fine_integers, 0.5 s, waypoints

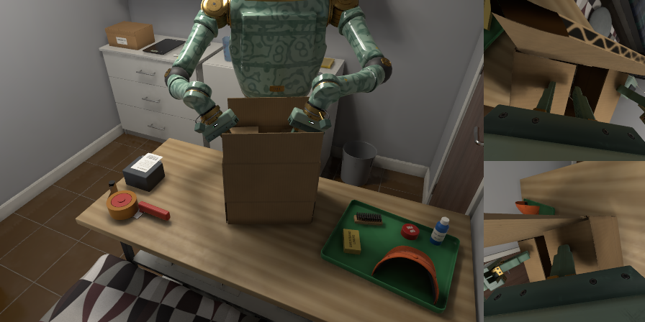R 550 -137 289, 27 58 -77, 0 -80 -60, 0. L 537 41 286, 18 -40 -90, 0 -91 41, 34. Base. Camera 1455 -67 919, -80 -5 -60, -5 100 -2
54967,-13707,28919,-24806,1135,-3349,0,53677,4136,28642,27082,492,2487,3375,0,0,0

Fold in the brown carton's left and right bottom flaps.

55043,-13997,28637,-24915,1139,-3350,0,53829,319,29011,28728,721,2708,7886,-17,-3,5
